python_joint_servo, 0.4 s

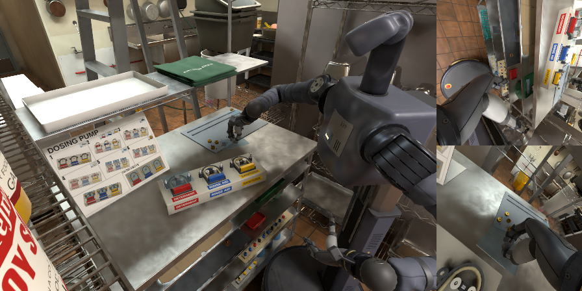R joints 33 64 -44 136 33 -115 107, 405 -338 127, 1 0 -100, 53 -85 0, 12, tips 16 33 124, 24 60 125, 6 60 125, -10 43 56, -22 42 51. L joints -53 24 28 138 91 -78 61, 194 176 102, -13 -99 -5, -51 3 86, 96, tips 15 12 123, 21 -106 124, 4 -106 125, -13 -107 122, -28 -104 102. Torso joints 779. Base. Camera 531 671 771, -4 -83 -56, -100 6 -1
right.servo_j([0.573, 1.112, -0.764, 2.371, 0.575, -2.005, 1.876])
right.gripper.move(0.012)
right.move_thumb(0.016, 0.033, 0.124)
right.move_index(0.024, 0.060, 0.125)
right.move_middle(0.006, 0.060, 0.125)
right.move_ring(-0.010, 0.043, 0.056)
right.move_little(-0.022, 0.042, 0.051)
left.servo_j([-0.920, 0.410, 0.484, 2.411, 1.585, -1.369, 1.070])
left.gripper.move(0.096)
left.move_thumb(0.015, 0.012, 0.123)
left.move_index(0.021, -0.106, 0.124)
left.move_middle(0.004, -0.106, 0.125)
left.move_ring(-0.013, -0.107, 0.122)
left.move_little(-0.028, -0.104, 0.102)
torso.move(0.779)
base.move(0.000, 0.000, 0.000)

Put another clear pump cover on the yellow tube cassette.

right.servo_j([1.178, 1.062, -1.431, 2.396, 0.808, -2.012, 2.261])
right.gripper.move(0.000)
right.move_thumb(0.015, 0.046, 0.120)
right.move_index(0.023, 0.055, 0.123)
right.move_middle(0.006, 0.053, 0.122)
right.move_ring(-0.010, 0.044, 0.056)
right.move_little(-0.021, 0.042, 0.051)
left.servo_j([-0.919, 0.410, 0.481, 2.404, 1.584, -1.369, 1.064])
torso.move(0.781)
